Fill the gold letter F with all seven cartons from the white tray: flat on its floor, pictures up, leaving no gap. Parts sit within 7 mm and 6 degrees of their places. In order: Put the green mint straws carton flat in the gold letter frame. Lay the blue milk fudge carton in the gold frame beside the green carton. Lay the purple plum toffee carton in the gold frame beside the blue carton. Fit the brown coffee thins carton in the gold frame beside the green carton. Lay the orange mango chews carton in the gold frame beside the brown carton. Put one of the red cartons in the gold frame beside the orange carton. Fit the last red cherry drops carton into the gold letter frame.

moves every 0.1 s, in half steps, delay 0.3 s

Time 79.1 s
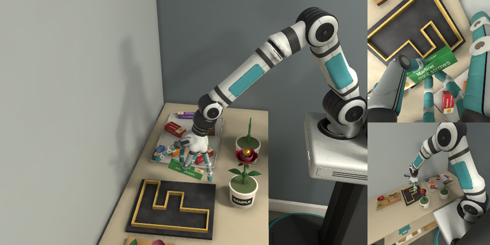C535 R495705477468595493514512598024t500479647i599468640m512516647r489516648l401468640e597587499

R508514454506498478500
R507510475503498489500
hold
hold
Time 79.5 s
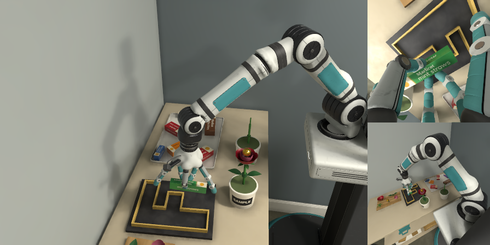C535 R496707459494600498513503599024t500479647i599468640m512516647r489516648l401468640e586597490

hold
R501522502
R499546503
R499564505499502498500
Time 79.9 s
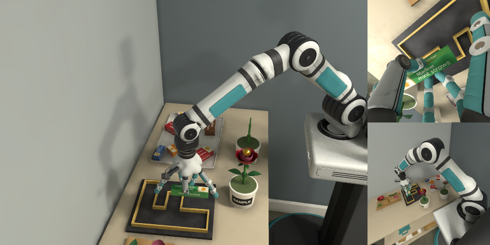C535 R497709456499600499512501599024t500479647i599468640m512516647r489516648l401468640e583600488

R499566505
R499562505
R500554504
R502544503
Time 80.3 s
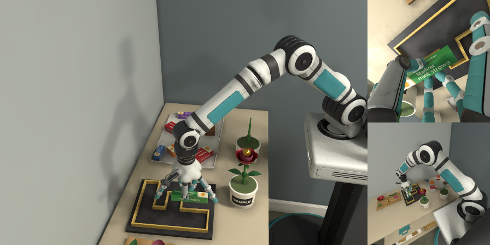C535 R496718456500600499512501599024t500479647i599468640m512516647r489516648l401468640e580604487

R503536501
R503528501
R503522501t500506497r500495498
R503518501
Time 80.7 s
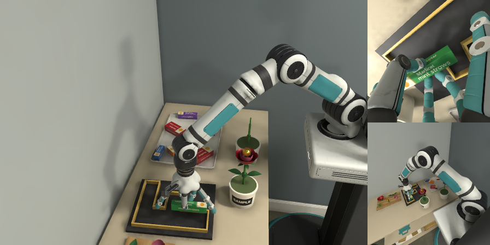C535 R496730457500600499513501599024t500479647i599468640m512516647r489516648l401468640e575609486

R503512501t500505498m500497499r500496498
R503506501t500502500m500499500r500499500
Rt500499500m500501500r500501500
Rm501501500
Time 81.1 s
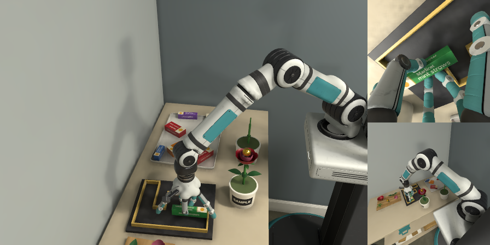C535 R496736456500600499513501599024t500479647i599468640m512516647r488515647l401468640e573612485

Rr499501500
R501498502t500499500m501501500r499501500
Rt500497500m502502500r498502500
Rt500495500i504499497m503504500r496505500l496499497
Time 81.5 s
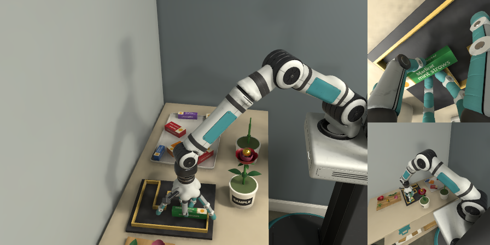C535 R496737456500600499513501599026t500478648i599468640m512517647r488516648l401468640e573613485

Rt500497499i509497494r497504499l491497494
Ri510497492l489497492
Ri509497493l491497493
Rt500501500m500500499
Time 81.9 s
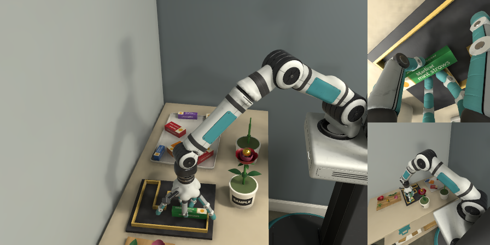C535 R496737456500600499513501599032t500475647i600468639m514519647r487519648l400467639e573613485

Rl497499497
Ri503499497
hold
Rl497499497
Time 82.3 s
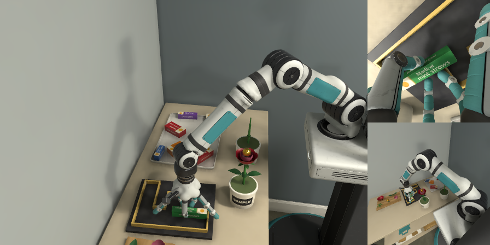C535 R496737456500600499513501599036t500474646i610464632m515521647r485521647l389464631e573613485

Ri503499497l497499497
Ri503499497
hold
R504496502
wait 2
Rr500499500
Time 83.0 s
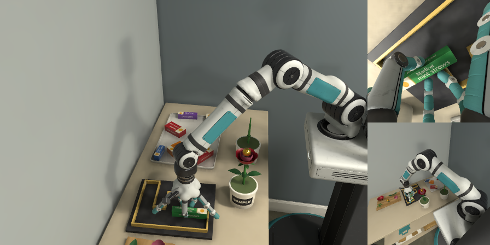C535 R496737456500600499513501599036t500474647i611464631m515521646r485521647l389464631e573613485

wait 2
R503470501t500498500m501502500r499502500
R502444503499498503500
R498438508497492511500t500498500
R497446515495488519500
R494452522494486526500
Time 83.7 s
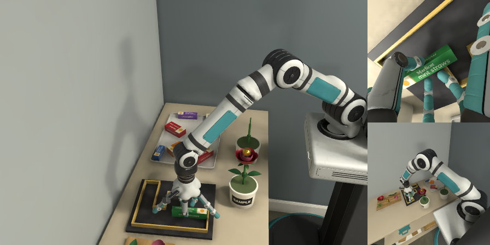C535 R496735456500600499513501599036t500474647i611464631m515521646r485521647l389464631e574612485

R491456528495484531500
R487460537496482533500
R484464544497482532500
R482468549502480531500
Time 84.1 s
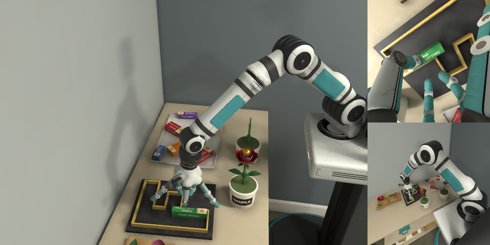C535 R494723459487599495504506600040t500472647i611464631m516522646r484523647l389464631e581601489

R481472555506478531500
R479474560510476526500
R477478569515476522500
R474480575518474515500
